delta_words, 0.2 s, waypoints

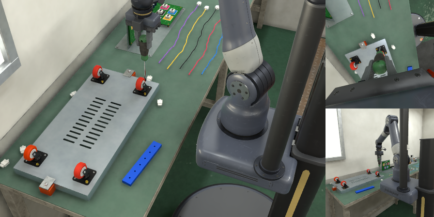R -66 854 1188, 1 100 -1, 89 -1 -46, 31. Base. Camera 1049, 0 70 71, 100 0 0

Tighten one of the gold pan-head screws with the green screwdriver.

R left 28 up 4 away 9 ccw 26 tipleft 1 close 10
